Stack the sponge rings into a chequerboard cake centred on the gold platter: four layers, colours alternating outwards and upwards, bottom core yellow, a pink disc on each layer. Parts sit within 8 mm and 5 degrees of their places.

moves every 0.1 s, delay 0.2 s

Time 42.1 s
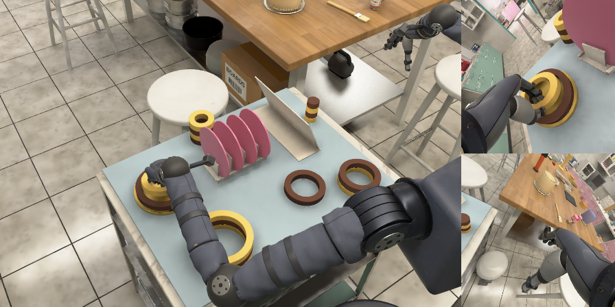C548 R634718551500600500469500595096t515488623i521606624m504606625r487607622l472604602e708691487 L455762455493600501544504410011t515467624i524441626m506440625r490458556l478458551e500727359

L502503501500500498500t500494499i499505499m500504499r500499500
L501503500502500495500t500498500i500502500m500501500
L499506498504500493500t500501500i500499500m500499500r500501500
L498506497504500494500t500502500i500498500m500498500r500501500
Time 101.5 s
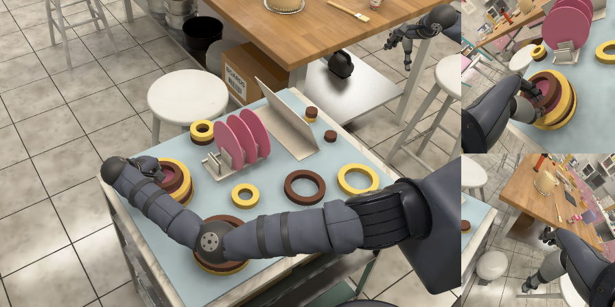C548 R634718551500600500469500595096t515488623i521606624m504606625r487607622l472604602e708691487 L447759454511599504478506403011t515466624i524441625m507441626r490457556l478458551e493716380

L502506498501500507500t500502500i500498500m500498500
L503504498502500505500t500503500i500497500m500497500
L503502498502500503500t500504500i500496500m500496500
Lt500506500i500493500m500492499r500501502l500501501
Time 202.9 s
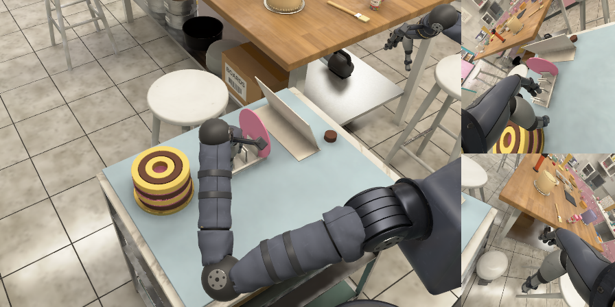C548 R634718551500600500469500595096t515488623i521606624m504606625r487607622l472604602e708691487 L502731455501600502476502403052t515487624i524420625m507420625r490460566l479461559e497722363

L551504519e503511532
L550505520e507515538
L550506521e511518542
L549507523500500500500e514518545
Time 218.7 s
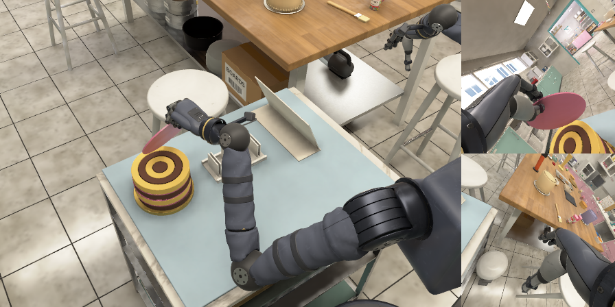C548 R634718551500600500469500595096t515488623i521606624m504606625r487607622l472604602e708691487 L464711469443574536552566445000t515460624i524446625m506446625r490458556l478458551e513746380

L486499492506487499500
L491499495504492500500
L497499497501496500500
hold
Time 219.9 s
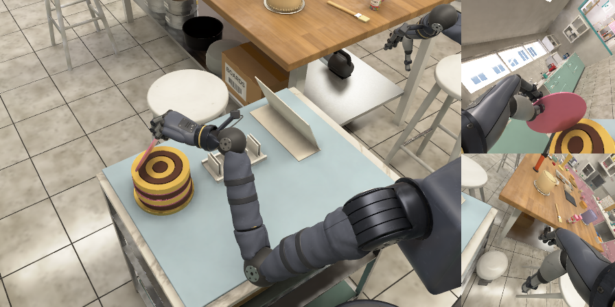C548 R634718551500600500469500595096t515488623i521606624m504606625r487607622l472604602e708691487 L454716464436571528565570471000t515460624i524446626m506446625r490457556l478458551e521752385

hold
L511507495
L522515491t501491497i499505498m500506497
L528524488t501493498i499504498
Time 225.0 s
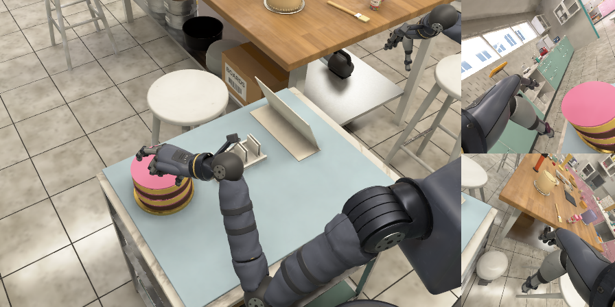C548 R634718551500600500469500595096t515488623i521606624m504606625r487607622l472604602e708691487 L456722437453585521578552466096t515511623i524397625m506395626r490460566l479461560e519751366

hold
hold
hold
hold
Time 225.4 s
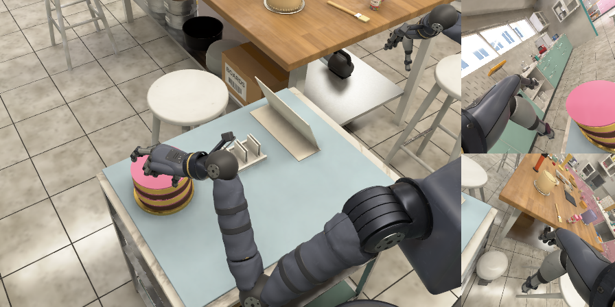C548 R634718551500600500469500595096t515488623i521606624m504606625r487607622l472604602e708691487 L454720435454586520579550465096t515512623i524394624m506394626r490460566l479461560e517749366

L500501500
hold
hold
hold
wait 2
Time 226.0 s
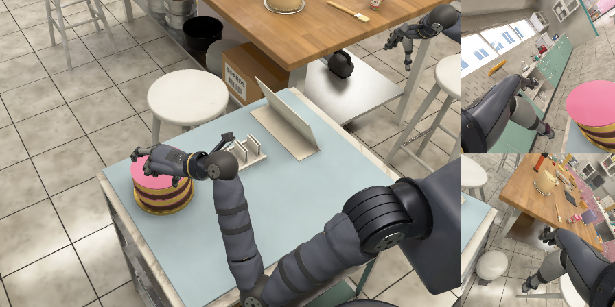C548 R634718551500600500469500595096t515488623i521606624m504606625r487607622l472604602e708691487 L454720435454586520579550466096t515512623i524394624m506394626r490460566l479461560e517749366

L500500500
hold
hold
hold
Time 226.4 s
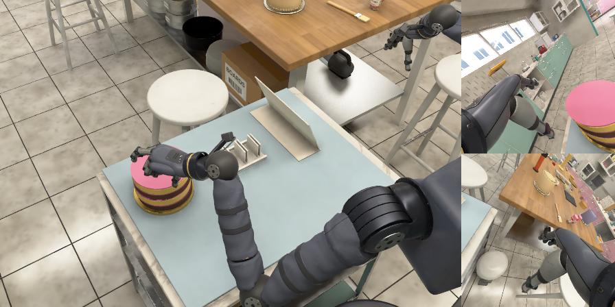C548 R634718551500600500469500595096t515488623i521606624m504606625r487607622l472604602e708691487 L454720435454586520579550466096t515512623i524394624m506394626r490460566l479461560e517749366

hold
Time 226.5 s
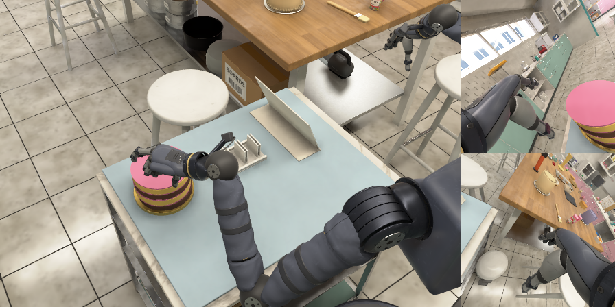C548 R634718551500600500469500595096t515488623i521606624m504606625r487607622l472604602e708691487 L454720435454586520579550466096t515512623i524394624m506394626r490460566l479461560e517749366

L500500500
done
